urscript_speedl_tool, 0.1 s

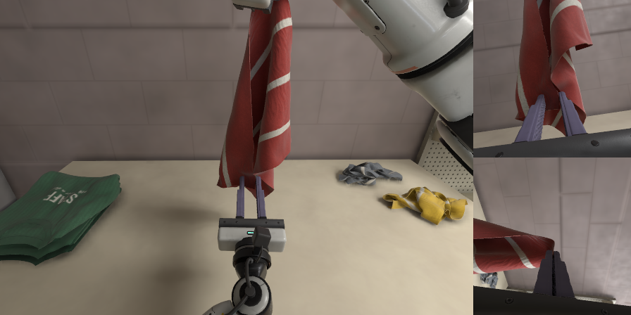R 64 -77 476, 25 16 96, 20 -97 12, 2. L 33 312 476, 3 -24 97, 100 0 -3, 28. Base. Head 0 27. Camera 1355, 0 45 89, 100 0 0

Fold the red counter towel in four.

speedl(in_tool([0.000, 0.000, 0.000, 0.00, 0.00, 0.00]), a=5) # right
rq_move(248) # right
speedl(in_tool([0.000, 0.000, 0.000, 0.00, 0.00, 0.00]), a=5) # left
rq_move(207) # left
set_base([0.000, 0.000, 0.00])
set_head([0.00, 0.00])
